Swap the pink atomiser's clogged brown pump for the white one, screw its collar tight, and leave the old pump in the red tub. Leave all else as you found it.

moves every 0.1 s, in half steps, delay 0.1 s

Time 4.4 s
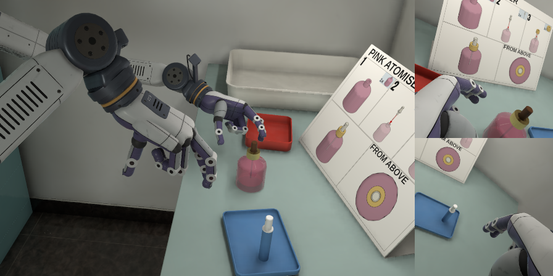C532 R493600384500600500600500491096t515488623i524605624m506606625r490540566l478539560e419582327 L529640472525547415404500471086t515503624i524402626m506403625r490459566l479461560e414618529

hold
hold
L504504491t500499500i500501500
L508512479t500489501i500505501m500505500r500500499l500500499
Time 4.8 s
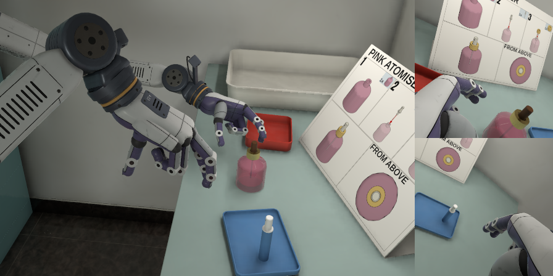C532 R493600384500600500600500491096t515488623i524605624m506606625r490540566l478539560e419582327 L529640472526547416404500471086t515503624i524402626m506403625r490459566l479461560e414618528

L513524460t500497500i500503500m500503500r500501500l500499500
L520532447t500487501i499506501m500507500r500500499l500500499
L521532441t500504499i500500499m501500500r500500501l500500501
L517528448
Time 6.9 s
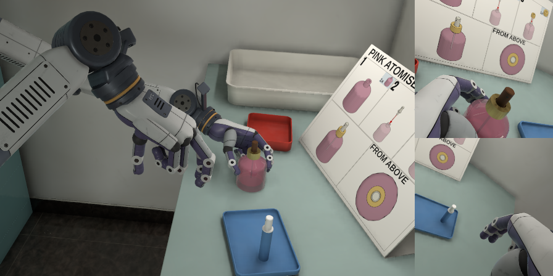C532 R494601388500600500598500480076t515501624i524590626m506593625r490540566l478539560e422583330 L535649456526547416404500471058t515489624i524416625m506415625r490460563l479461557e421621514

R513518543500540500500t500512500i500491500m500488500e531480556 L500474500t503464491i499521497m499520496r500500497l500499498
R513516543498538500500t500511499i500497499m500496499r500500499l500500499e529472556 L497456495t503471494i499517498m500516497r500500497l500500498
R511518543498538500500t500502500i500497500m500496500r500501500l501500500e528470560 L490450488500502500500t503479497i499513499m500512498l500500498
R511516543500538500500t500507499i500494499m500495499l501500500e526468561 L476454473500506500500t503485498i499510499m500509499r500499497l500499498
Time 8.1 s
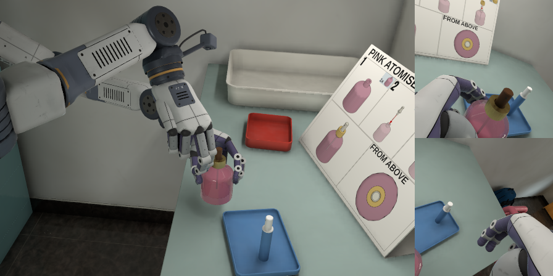C532 R502613413499600500553501415045t515517624i523577626m506577625r490541566l479539560e435569371 L513638430510547412401500488058t515489624i523417625m506416625r490457557l478458551e416625516

R506556523500522500500 L461518454500510500500t502471495i499516499m500514498
R502552511 L478526474500506500500t502476496i499513499m500512498
R501540504500504500500 L487530483500504500500t502482498i499510500m500509499r500499499
R500520500 L495530493t502485499i500509500m500508499
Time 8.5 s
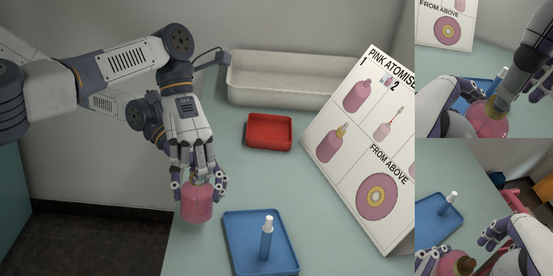C532 R503623418499600500538500408046t515516624i523577626m506577625r490541566l478539560e434573383 L504641420504547412400500495058t515489624i524417625m506415625r490457556l478458551e414628514

L496530497t502486499i500508500m500507499
L498526500t502484499i500509499m500508499
L500524500t502477497i499512499m500511498
L500514500t503469495i499515498m500514497
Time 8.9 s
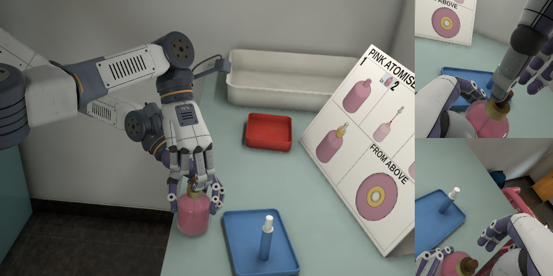C532 R503626418500600500538500407046t515516624i523577626m506577625r490541566l478539560e434574384 L503647419503547412400500496059t515490624i524417626m506415625r490457556l478458551e413630513

Lt503468494i499516498m500515497
L500502502t503469494m500514497
Lt502471495i499515498
Lt502473495i499514498m499513497
R502506500t500504500i500498500m500499500r500500499 Lt502476497i499513499m499512498
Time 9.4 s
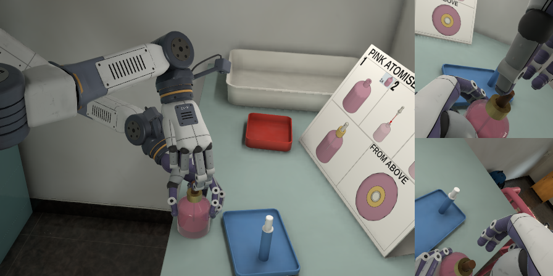C532 R503626418500600500538500407046t515516624i523577626m506577625r490541566l478539560e434574384 L503649419503547412400500496058t515489624i524417626m506416625r490457556l478458551e413630512

R502518500t501518497i500491498m500492498r500500498l501500498 Lt502478497i499512499m499511498
R500536502t500505500i500497500m500498500r500500499l501500500 Lt501480497i499511499m500509498
R500550502t501519496i499490498m500490498r500500498l500500498 Lt501481498i499510499
R502552502t499495501i500502501m500502501r500500501l500500501 Lt501482498
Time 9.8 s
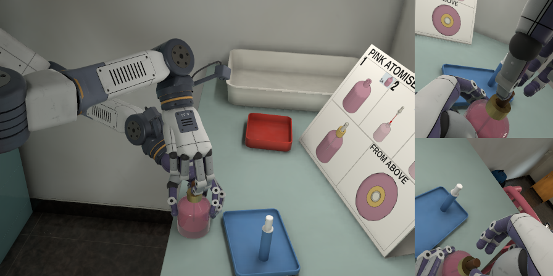C532 R503630419500600500538500407031t516527623i523572625m506573624r490541565l479539559e434576384 L503649419503547412400500496058t516490624i524417625m506416625r490457556l478458551e413630512

R502540500t499494501i500501500m500500501 Lt501479498i499511499
R500524500t499488502i501504501 Lt501477497i499512499m499511498
R498526500t501491503i501496501m500496501 Lt502476497i499513499m499512498
Ri500491500 Lt502476497
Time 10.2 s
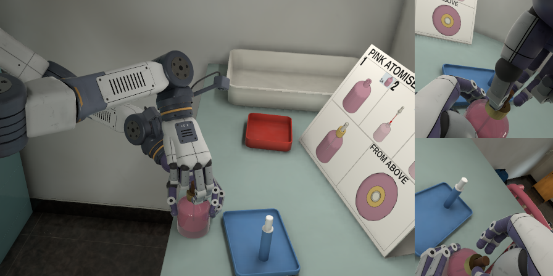C532 R503635419501600500538500407026t515531622i524572625m506572625r490540566l479539560e433579386 L503649419503547412400500496058t515489624i524417625m506415625r490457556l478458551e413630512

Rt500491503i500495500m500495500
Ri500495500m500494500
Rt501501501i499496499m500495498r500500499l500500499 Li499514499m500513498
Rt502515496i498489496m500490495r500500497l500500498 Lt502475496i499515498
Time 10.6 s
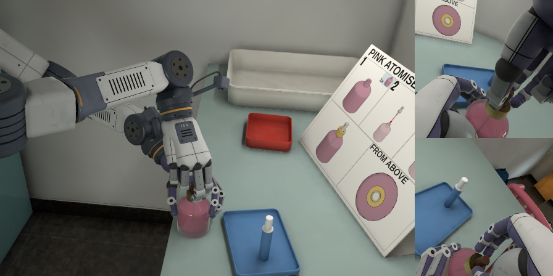C532 R503635419501600501538500407018t515532622i524565626m506565626r490541566l479539560e433579385 L503649419503547412400500496058t515489624i524416625m506415625r490457556l478458551e413630512

Rt504529488i497483493m499485492l501500497
R500524498t504527489i498485494m499487494r500500497 Lm499514497
R502524498498478502500t504526489r500500497l501501497
R500524498498438502500t504527488
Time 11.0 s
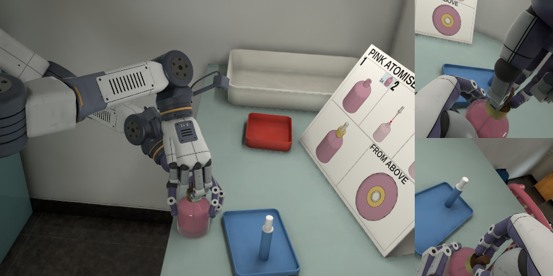C532 R503635419501600500539500408013t514534622i522561624m505563624r490540563l479539557e433579385 L503649419503547412400500496058t515489624i524417625m506415625r490457556l478458551e413630512

R501524496500406502500i499486495m500486494r500500497l500500498 Lt502476497i498514499m500513498
R501524496500388502500t504524490i499488496m501488494r500500497l500500498e496504373
R501524496500382502500t504521492i499490497m501489495l500500498 Lt502477497
R500526498498382502500t503518493i499492497m500491496r500501497l500501498
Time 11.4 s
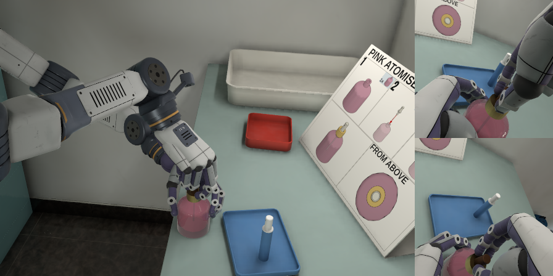C532 R503635419501600500587500450012t514534622i523560624m506563624r490540559l479540554e434577366 L503649419503547412400500496058t515489625i524416625m506415625r490457556l478458551e413630512

R498526498498384502500t503514495i499494498m500493497l500501498
R498526498500386502500t502511497i499496499m500495498 Lt502476496
R498526498500400502500t502510497e485484449
R500524498500434500500t501504499i500499500m500499499r500500502l500500502e492480474
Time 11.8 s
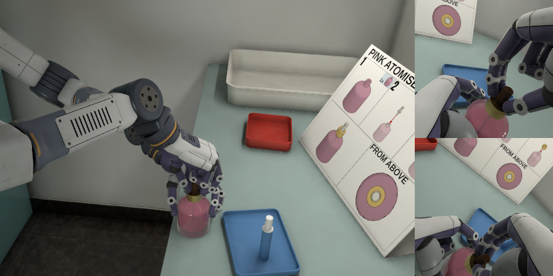C532 R503635419500600500597500526013t515534622i523560624m506563624r490541557l478541552e430576348 L503649419503547412400500496058t515489624i524416625m506415625r490457556l478458551e413630512

R500526498500480500500t500495501i501507501m500505500r500499504l500499503e499496494
R498526498500534502500t500489502i501511501m501508501r500499507l501498506e504512511
R498526498499576504500t500487503i501512502m501508502l500500504e509514530
R500524498500602502500t500484504i501513502r500500504l500500503 Lt501477497
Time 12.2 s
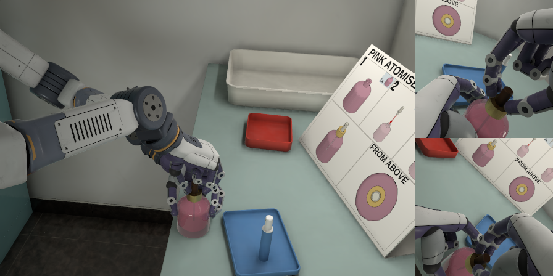C532 R503635419501600500596499529018t515534621i523566624m506569624r491540562l479539556e430573345 L503649419503547412400500496058t515489624i524416625m506415625r490457556l478458551e413630512

R500524500498614502500t501482504i500504501l500500502
R500524500498620502500t501481504i500500501r500500502l501499502
R498524500498622502500t501487504i500498500m500497500
R498524502498616500500t501496503i500494500m500494500l500500501e504540623
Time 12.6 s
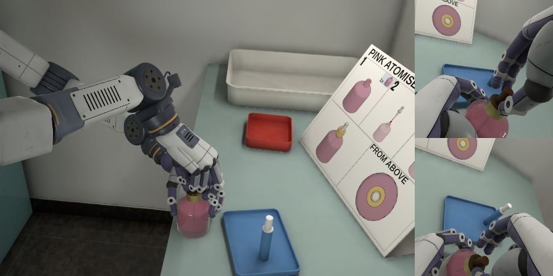C532 R504635419500600501588501453027t514530622i524573626m507571626r491540565l479539559e434574360 L503649419503547412400500496058t515489624i523417625m506415625r490457556l478458551e413630512

R495524503498608500500t501498502i500493500e496542625
R495526503498586502500t502495502i500494500m500496500e490532614
R498526502498548502500t503501500i499497499m499497499
R500524500498500502500t504511497i499493498m499493497r500500497l500500498
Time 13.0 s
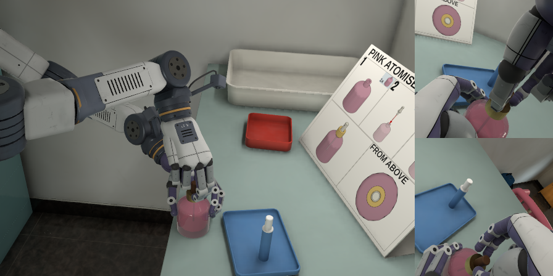C532 R503635419500600501540501408018t513533623i524566626m507565626r491540566l479539560e434578383 L503649419503547412400500496058t515489624i523417625m506415625r490457556l478458551e413630512

R500524498498450500500t504517494i499491496m499490495l501500497
R501522494498416500500t504518494i499490497m500489495
R501524494498394500500i499492497r500500497l501501497
R501524494498386502500t503516495i499495499m500490496
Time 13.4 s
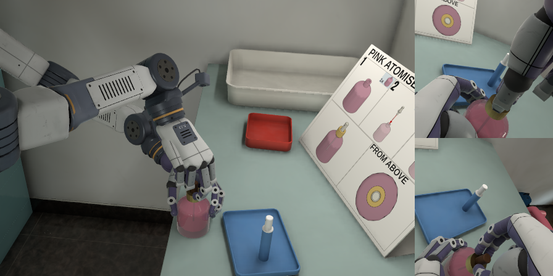C532 R503635419501600501571500430013t514535622i523561623m506564625r491540563l479539557e434578374 L503649419503547412400500496058t515489625i523417626m506415625r490457556l478458551e413630512

R501524496498384502500t503514495i499497499m500492496r499500497l500500498e482506387
R501524496498382502500t502510497i499499499m500494497r499500497l500500498
R501524496500384500500t502507498i500501500m500495498l500500498
R501524496500390500500t501504499m500496498e482498440
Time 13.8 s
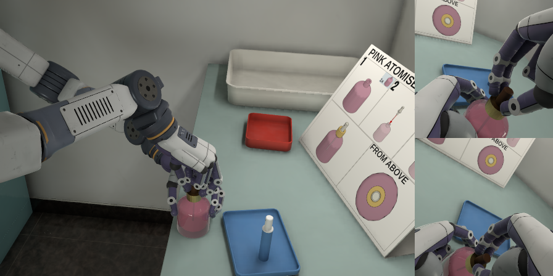C532 R503635419500600500600500502013t515535622i523561623m506564624r490540560l479540554e432576353 L503649419503547412400500496058t515489625i523417626m506415625r490457556l478458551e413630512

R503524496500424500500t500501500i500502501m500498499e488490465
R502524498500464500500t500494501i500506501m500503500r500500502l501499503
R500524498500520500500t499489502i501509502m500507501r500501505l500499503e501512504
R500524498500566502500t499487503i501510502m500508502e508516526
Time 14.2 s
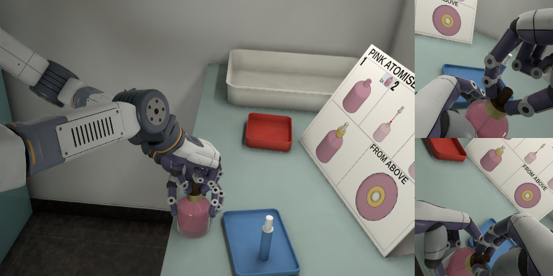C532 R503635419500600500590499543015t516534622i523564624m506565624r490540560l479539554e430574345 L503649419503547412400500496058t515489625i523417626m506415625r490457556l478458551e413629512

R500524498500596502500t499485503r500500504l500500502 Lt503476497i500514499
R500524498500610502500t500483504m500502500r500500502
R498524500498618500500t501482504r500500502l501500502
R498524502498620500500t501481504r500500502
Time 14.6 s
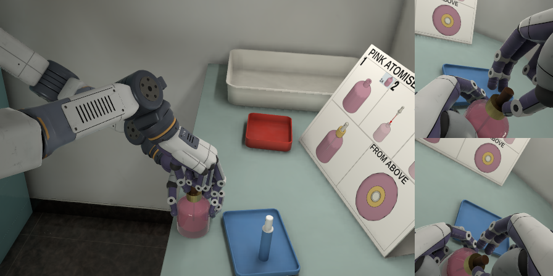C532 R504635419500600501598501478026t514531622i524572625m506572625r490540565l478539557e432574353 L503649419503547412400500496058t515489625i524417626m506415625r490457556l478458551e413629512

R496524501498618500500t501495503i500495500m500495500l500500502
R496524501498610502500t501498502
R497524504498598502500i500495500l500500501
R498524502498562502500t502497501i500499500m500499500
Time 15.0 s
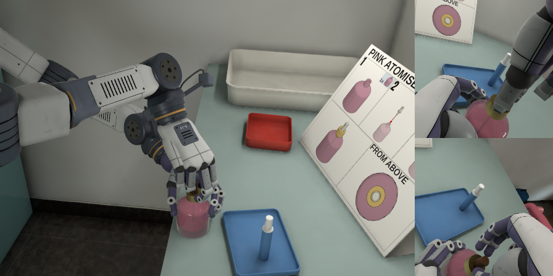C532 R504635419500600501554501416021t513532623i524567625m506567625r490540566l478539559e434576375 L503649419503547412400500496058t515489625i524417626m506415625r490457556l478458551e413629512

R498524500498518502500t504509497i499493498m500494497r500500498l501500499
R500522498498464500500t505522491i498487495m500487494r500500497l501500497 Lt502475496
R503522496498424500500t506530486i498482493m500483492
R503520494498398500500t506530486i498484494r500500497l501500497
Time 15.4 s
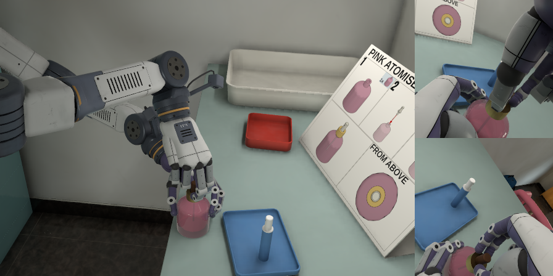C532 R503635420500600501553501415013t513535621i523562623m506565624r490540564l479539557e434577382 L503649419503547412400500496058t515489625i524417626m506415625r490457556l478458551e413629512

R501522494498386500500i498487495r500500497l501501497e494498375
R501522494498382500500t507526488i498489496m499486493e485504379
R501522494498382502500t506520492i498493497m499489495r500500497l500500498
R503522494500388502500t505514496i499496499m499492497r500500497l500500498
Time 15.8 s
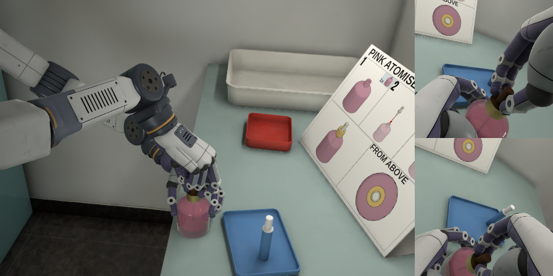C532 R503635419500600500597500476012t512536621i524561623m507565624r490540561l479540554e433575359 L503649419503547412400500496058t515489624i524417626m506415625r490457556l478458551e413630512

R501522496500392500500t504509498i499498500m499495498l500500498e483492436
R503522496500412498500t504507498i499499500m500496498e487478459
R503522496500448498500t502500501i500503501m500500499r500500502l500500502
R503522496500480500500t501491502i501508501m500505501r500500504l500499503
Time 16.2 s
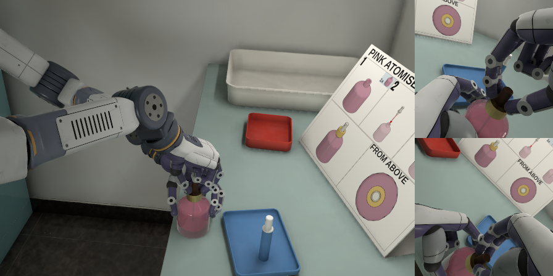C532 R503635419500600500591500541013t515535622i523562624m506564624r490540559l479540552e430571346 L503649419503547412400500496058t515489624i524417626m506415625r490457556l478458551e413630512

Rt500488503i501510502m500508502r500500507l500499506 Lt503476496
Rt500485503i501509502r499501505
Rt500484503i500504501l500501503
Rt500483503l500500502
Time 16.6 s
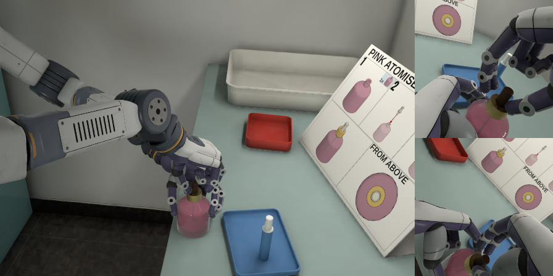C532 R504634419501600500589499545025t515532622i524572626m506571625r490540565l479539558e430570345 L503649419503547412400500496058t515489624i524417626m506415625r490457556l478458551e413629512

R497524495500504502500t500482503r500500501l500500501 Lt503477497i498512499m499512498
R496524497500534502500t500480503i500499500e501528506 Lt503478497
R494524497500570502500t500479503e505536519 Lm499511498
R494524499500598502500t501478503e514530549
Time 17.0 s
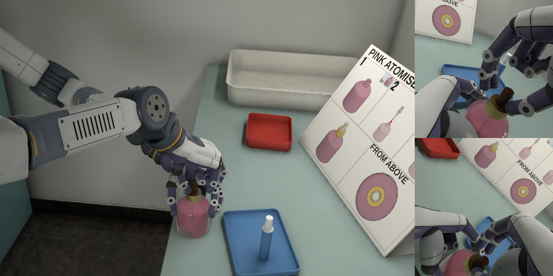C532 R504634419500600500595500532027t514530622i524572626m506572626r490540566l478539559e430571346 L503649419503547412400500496058t515490624i524417626m506416625r490457556l478458551e413629512

R496524499500612502500t501476503
R496524501498620500500t501475503
R500514502498622498500t501493501
R500498502498616498500t500511500i500494500m500494500
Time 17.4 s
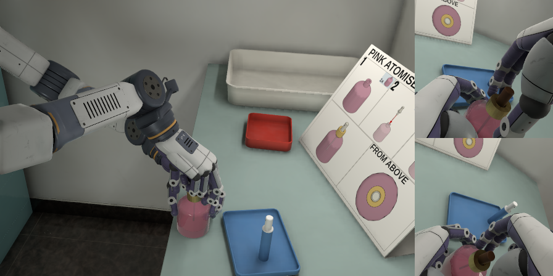C532 R503638419500600501590501456049t515507626i524571626m506572626r490540566l478539559e433576359 L503649419503547412400500496058t517490624i523417626m506416625r490457556l478458551e413629512

R498498502498608500500t500504499 Lt501476497
R498500502498594502500t499504499i500494500m500494500
R498500502498558502500t499510499
R498500502498512500500t500514499
